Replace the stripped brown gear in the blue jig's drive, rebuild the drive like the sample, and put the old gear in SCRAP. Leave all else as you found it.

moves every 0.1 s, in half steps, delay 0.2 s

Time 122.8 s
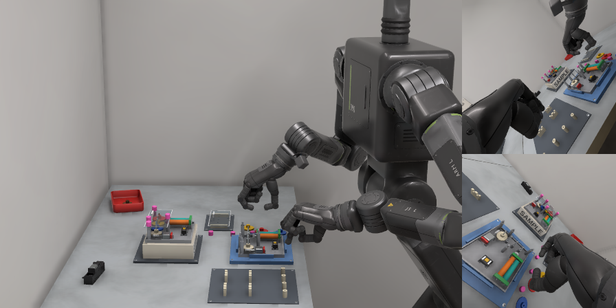C516 R521672723494600507401495490014t517525607i518564608m506544574r490540566l479539559e588647786 L536666655445582517570556456000t521456580i517452625m506456574r490460566l478461559e622627571

R532534533502512501500t500497500i500500499m500499500r500499500
R533536527502512501500t500501500r500499500
R534538520502512501500t500502499i500498499m500500499r500500499
R532534512502514501500t501501500i500500501m500501500r500501500
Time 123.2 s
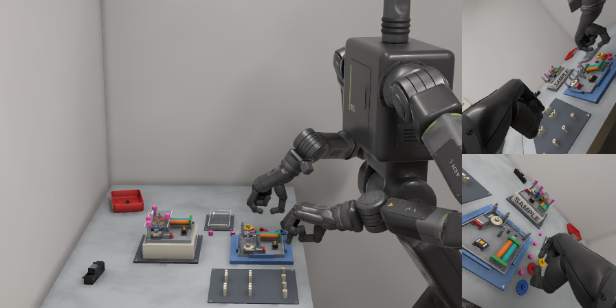C516 R527678731494600507400494498010t517528606i518561607m507544574r490540566l479539559e597641793 L536666655445582517570556456000t521456580i517452625m506456574r490460566l478461559e622627571

R526530507502514501500t501501499i500500501
R520524504500512500500t500503499i500498499m500500499r500500499l500500499
R515518501500510500500t500501500i500500499m500500501r500500501l500500501
R512512499500508500500t500501501i500501500
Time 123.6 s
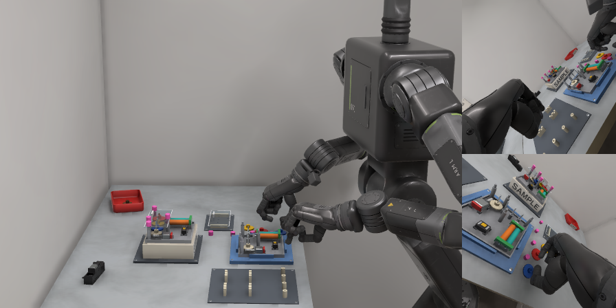C516 R533685734494599509400493507008t518530606i518561608m507544574r490540566l479539559e606639793 L536666655445582517570556456000t521456580i517452625m506456574r490460566l478461559e622627572

Rt500500501r500500501l500500501
R500502500
hold
hold
